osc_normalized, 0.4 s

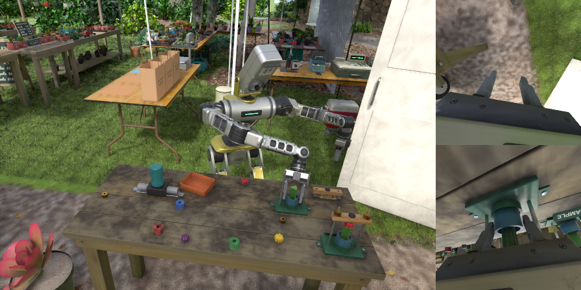R 554 24 851, 51 -37 -78, 58 81 0, 59. L 300 460 853, 0 0 -100, -63 78 0, 50. Base. Camera 1367 -601 1641, -83 28 -48, 30 95 3

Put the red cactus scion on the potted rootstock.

[-0.174, 0.121, 0.131, 0.001, 0.008, 0.000, -0.08, 0.000, 0.000, 0.000, 0.000, 0.000, 0.000, 0.09, 0.000, 0.000, 0.000]
